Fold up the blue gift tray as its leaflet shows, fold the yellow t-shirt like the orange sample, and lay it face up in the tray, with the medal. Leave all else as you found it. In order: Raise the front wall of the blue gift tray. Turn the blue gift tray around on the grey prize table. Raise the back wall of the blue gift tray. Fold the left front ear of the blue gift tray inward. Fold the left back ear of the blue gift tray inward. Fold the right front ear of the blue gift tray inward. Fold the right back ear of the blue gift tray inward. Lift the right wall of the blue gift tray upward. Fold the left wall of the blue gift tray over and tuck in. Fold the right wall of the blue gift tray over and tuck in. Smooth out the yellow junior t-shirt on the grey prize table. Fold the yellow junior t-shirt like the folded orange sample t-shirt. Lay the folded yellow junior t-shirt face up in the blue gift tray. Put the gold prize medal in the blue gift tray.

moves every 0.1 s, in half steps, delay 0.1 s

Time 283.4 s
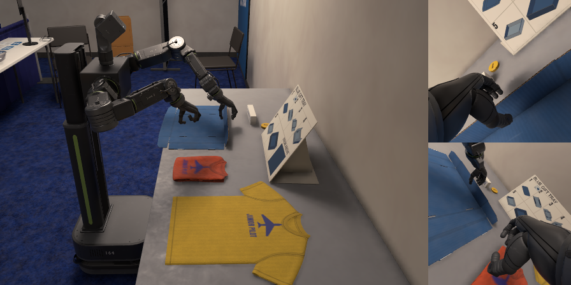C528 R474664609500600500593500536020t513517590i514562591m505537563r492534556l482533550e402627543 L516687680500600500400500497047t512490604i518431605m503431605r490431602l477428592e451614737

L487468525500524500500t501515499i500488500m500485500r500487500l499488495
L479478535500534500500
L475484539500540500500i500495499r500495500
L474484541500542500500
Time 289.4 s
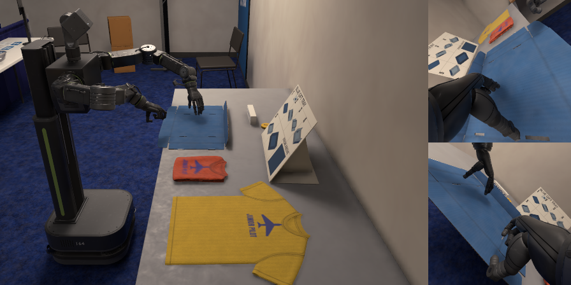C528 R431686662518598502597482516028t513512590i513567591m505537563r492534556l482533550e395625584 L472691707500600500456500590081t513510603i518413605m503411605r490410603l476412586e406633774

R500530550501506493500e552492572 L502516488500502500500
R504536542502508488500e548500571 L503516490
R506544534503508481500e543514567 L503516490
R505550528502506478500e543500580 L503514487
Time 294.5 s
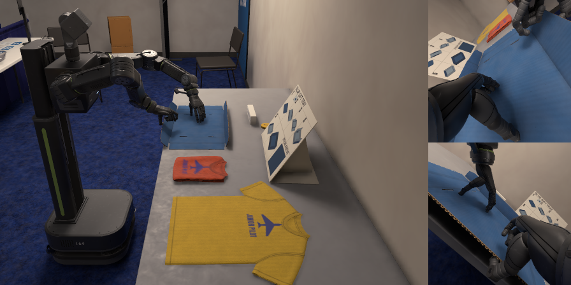C528 R446693673529596502595471507028t513511591i513567591m505537563r492534556l482533550e407608613 L474699703502600498458503591081t513511603i518410604m503410605r490410603l476412586e409639769

R521484499500500510500t500503497e493498481 Lm501497502
R517488498499500507500e495498488 Lt498494502
Rt500502497
Lt499494501m502500501
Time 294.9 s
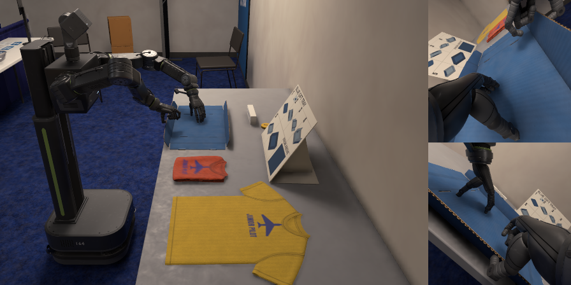C528 R448691673525597502596475508027t513512590i513567591m505537563r492534556l482533550e406609611 L474699703502600498458503591081t512509603i518410604m502408605r490410603l476412586e409639769

Lm502501501
hold
Lt499495501m502502502
Rt500500498 Lt499496501m503502502
Lt498497500m503503502
Lm503504502
Rt500499499 Lt498497500
hold
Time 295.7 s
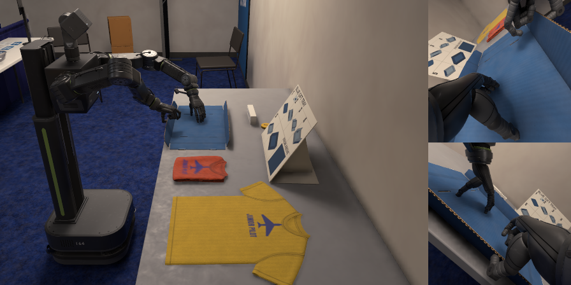C528 R448691673525597502597475508026t513513590i513567591m505537563r492534556l482533550e406609611 L474699703501600498458502591081t513510603i518410604m503408605r490410603l476412586e409639769

R503498500 Lm503505502
hold
Lm503506502
R506498499500500503500 Lt498496501
R513496500501500506500t499500499e499502494 Lm503507502
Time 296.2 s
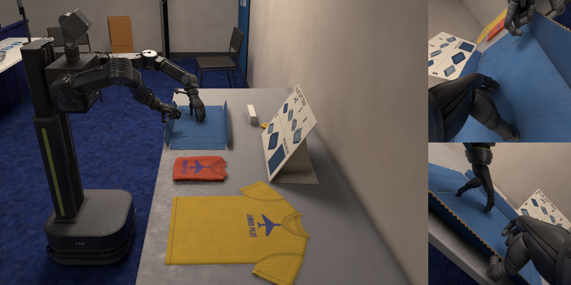C528 R448691673525597502597475508028t513512590i513567591m505537563r492534556l482533550e406608611 L474699703502600498458503590081t513510603i518410604m503408605r490410603l476412586e409639769

R520492501500500510500e499504492
R524492502500500510500e500508490
R526494500500500510500e500510490 Lm503507502
R527496499500500510500t500502498e500512490
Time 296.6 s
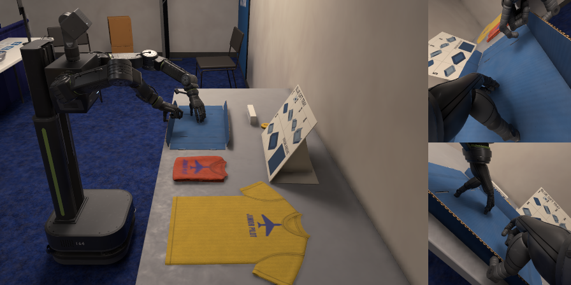C528 R451690674520598502598480508029t513510591i513567591m505537563r492534556l482533550e406610609 L475699703502600498457503590081t513511603i518410604m503409605r490410603l476412586e409639769

R530498499500500510500e502514491 Lm503508503
R528498500500500510500t501502498e504518495
R528500500
R527504499501500506500t501502498 Lt498496500m504509503
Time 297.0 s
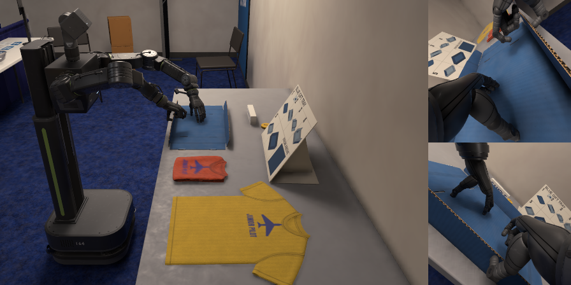C528 R455690674515599501599485508029t513511591i513567591m505537563r492534556l482533550e406611608 L475699703502600498457503590081t513510603i518410604m503408605r490410603l476412586e409639769

R527506499
R527508499 Lm504510503
R527510499
R525512498t500502498
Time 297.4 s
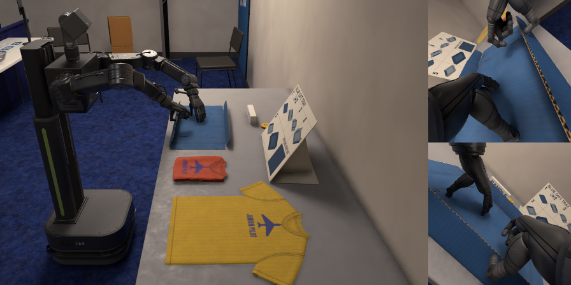C528 R459690674513599501599487508028t514511590i513567591m505537563r492534556l482533550e407613609 L475699703502600498457503590081t513510602i518410604m503408605r490410603l476412586e409639769

R524514499 Lm503511503
R523516498 Lm503512503
R520514498
R514512499 Lm503513503
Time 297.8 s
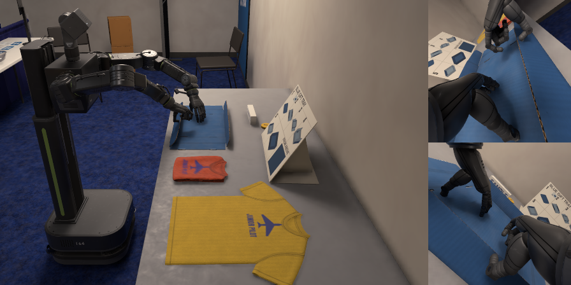C528 R462692674513599502599487508027t515513590i513567591m505537563r492534556l482533550e408615610 L475699703502600498457503590081t513510602i518410604m503408605r490410603l476412586e409639769

Rt499500499
hold
Rt499500499 Lm504514503
hold
Lm504515502
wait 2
Lm504515502
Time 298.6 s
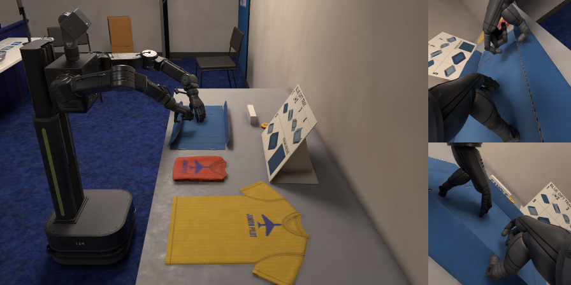C528 R463692674513599502599487508028t514512590i513567591m505537563r492534556l482533550e408616610 L475699703502600498457503590081t513511602i518410604m503409605r490410603l476412586e409639769

Lm504516502
hold
Lt499495501m504516503
Lm504517503
hold
hold
Rt499500499 Lm504517503
Lm504518503
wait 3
Lt498495501m504519503
hold
Rt499501499
R503506497
R493500496
R481494495498502499500 Lm504520502
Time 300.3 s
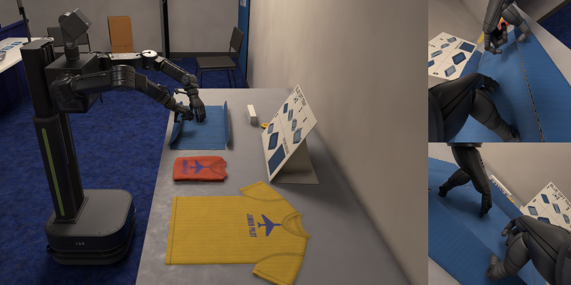C528 R463692674513599502599487508028t514511590i513567591m505537563r492534556l482533550e408615610 L475699702502600497457503590081t513511602i518410604m503409605r490410603l476412586e409640769

R470490496
R466490497
R462494499500500497500e494488492
R462498499499500494500e495492493
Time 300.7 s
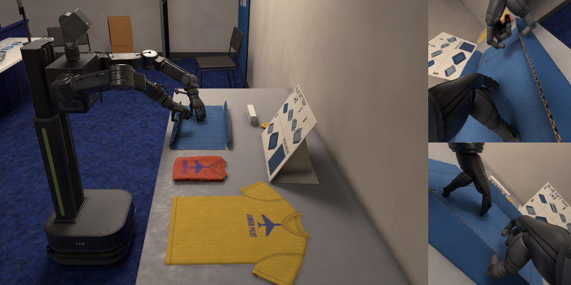C528 R459690673514599501599486507027t514512590i513567591m505537563r492534556l482533550e407614608 L475699702502600497457503590081t513511602i518410604m504410605r490410603l476412586e409639769

R460502501500500490500t500499500e497498495
R460504501500500487500 Lt497495501
R460508501500500487500
R463512501500500487500t500499500
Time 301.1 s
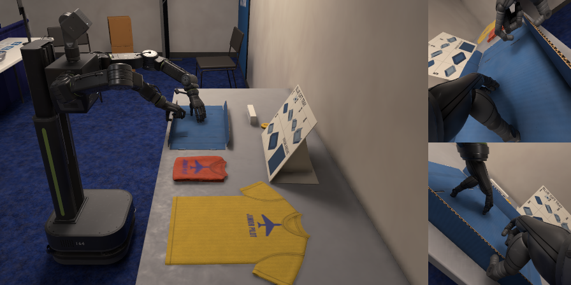C528 R452690673519598501598481507027t513512590i513567591m505537563r492534556l482533550e406613607 L475699702502600497457503590081t513511602i518410604m504410605r490410603l476412586e409639769

R473510501
R486506501501500496500 Lt497494501
hold
Lm503520503
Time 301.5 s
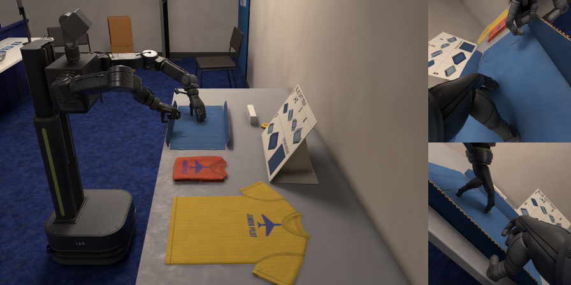C528 R447691673525597502596475507028t513511590i513567591m505537563r492534556l482533550e406615606 L475699702502600497457503590081t513511602i518410604m504410605r490410603l476412586e409639769

hold
hold
hold
hold
R500502500
Lm502520502
hold
hold
R500500500
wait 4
Lm503520501
hold
hold
hold
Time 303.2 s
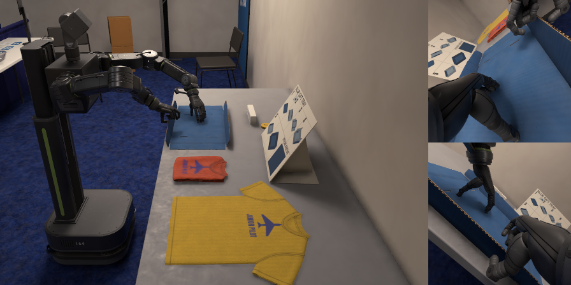C528 R447691673525597502597475507028t513511590i513567591m505537563r492534556l482533550e406615606 L475699702502600497457503590081t513511602i518410604m503410605r490410603l476412586e409639769

Lm503520502
hold
hold
hold
hold
hold
hold
hold
Lm503520503
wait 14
Lm503520502
hold
hold
hold
hold
hold
hold
Lt498495501
hold
hold
hold
hold
hold
hold
hold
hold
hold
hold
hold
hold
Lm503520501
hold
hold
Lm503520502
hold
hold
hold
hold
hold
Lm502519503
hold
hold
hold
hold
Lt499495500
hold
Lm503519502
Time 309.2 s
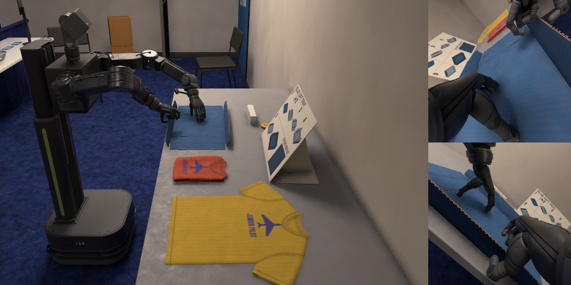C528 R447691673525597502597475507028t513511590i513567591m505537563r492534556l482533550e406615606 L475699702502600497458503591081t512511602i518410604m503411605r490410603l476412586e409640769

hold
Lt499496501
Lm502519502
hold
Lm502518502
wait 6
Lm502517502
hold
hold
hold
hold
Lt500496500
hold
Lt500496501
hold
hold
hold
Lm502516503
